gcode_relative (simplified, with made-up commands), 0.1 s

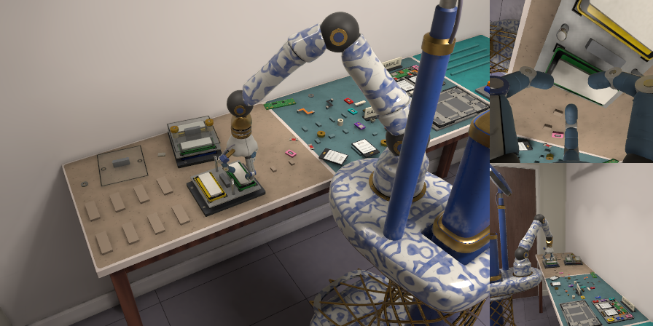R 396 310 70, 1 1 -100, 99 -16 0, 47, tips 0 -32 133, 27 15 133, -27 15 133. Base. Camera -546 916 1046, 64 -42 -64, -57 -82 -4

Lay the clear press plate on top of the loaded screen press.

G91 G1 X19.3 Y-11.1 Z12.7 A0.0 B-0.1 C-0.5 S46.9
